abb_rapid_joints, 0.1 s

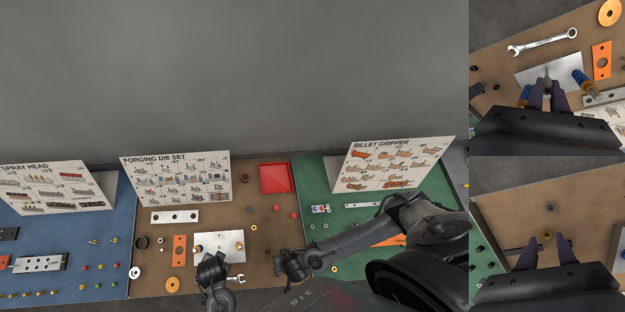R joints 1 42 -92 102 1 -60 115, 36 -153 42, 0 0 -100, 42 91 0, 38. L joints -18 19 -60 110 56 -82 -48, 158 71 141, 0 0 -100, 81 58 0, 19. Torso joints 769. Base. Head -29 69. Camera 209 -27 996, 32 -17 -93, -48 -88 0
T_ROB_R: MoveAbsJ [0.5,41.9,-91.5,101.9,1.2,-60.0,114.9], vmax, fine, tool0;
T_ROB_R: g_MoveTo 37.8;
T_ROB_L: MoveAbsJ [-17.7,18.8,-60.3,110.4,55.7,-82.3,-48.1], vmax, fine, tool0;
T_ROB_L: g_MoveTo 18.6;
Set_torso [768.6];
Set_base [0.0,0.0,0.0];
Set_head [-28.7,68.6];

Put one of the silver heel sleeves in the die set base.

T_ROB_L: MoveAbsJ [-19.8,16.8,-57.1,108.7,53.5,-80.3,-49.3], vmax, fine, tool0;
T_ROB_L: g_MoveTo 0.0;
Set_base [0.1,0.0,0.0];
